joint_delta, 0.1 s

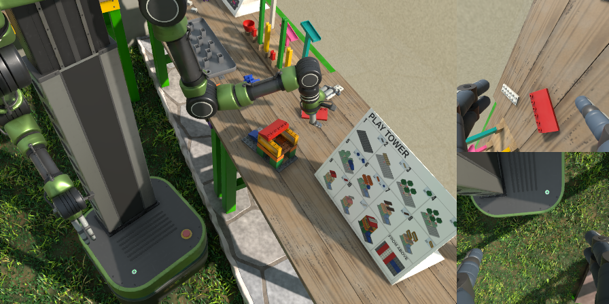R joints 1 -45 112 -1 -107 -2, 72 -222 660, 0 0 -100, 100 0 0, 126, tips 0 -75 146, 12 74 147, -12 74 147. L joints 51 6 108 4 -104 47, 363 644 874, 5 71 -71, 20 -70 -69, 110, tips 0 64 145, 12 -63 147, -12 -63 147. Torso joints 602. Base. Camera 934 -284 1942, -47 40 -79, 64 77 0

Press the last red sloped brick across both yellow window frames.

R499500500500500501500i500500500m500500500 L511530463538525733501t500500500i500500500m500500500
